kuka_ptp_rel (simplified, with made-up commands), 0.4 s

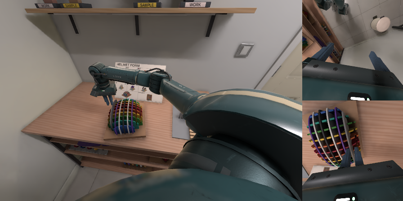R joints 76 27 -72 61 -107 94 -109, 595 -214 168, 0 -1 -100, 64 77 -1, 13. L joints 169 73 -126 120 -51 115 -131, 270 330 458, 1 0 -100, 0 100 0, 110. Torso joints 469. Base. Head -45 41. Camera 89 -60 586, 54 -54 -65, -71 -71 0

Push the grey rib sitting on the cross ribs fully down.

R: PTP_REL {A1 -1.52, A2 -0.90, A3 -0.67, A4 -1.63, A5 -0.70, A6 -2.20, A7 -0.54}
L: PTP_REL {A1 -0.01, A2 0.05, A3 -0.01, A4 -0.01, A5 -0.04, A6 0.02, A7 -0.04}
